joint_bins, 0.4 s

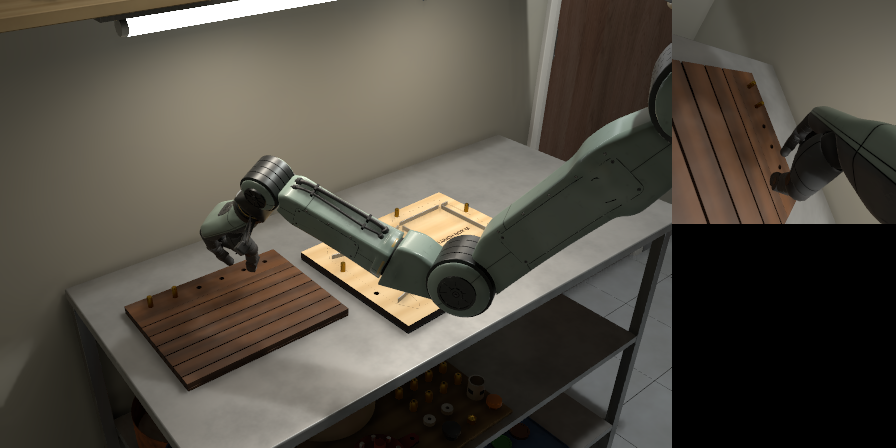R joints -31 32 79 -19 -75 -4, 711 302 76, 15 -32 -94, 89 46 -1, 17, tips 19 31 148, 20 82 150, 8 52 90, -13 48 80. Torso joints 639. Camera -299 771 798, 71 -49 -50, -57 -82 -1

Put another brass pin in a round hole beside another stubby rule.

113 167 55 122 160 143 38 128 128 128 128 128 128 128 128 128 128 128 128 128
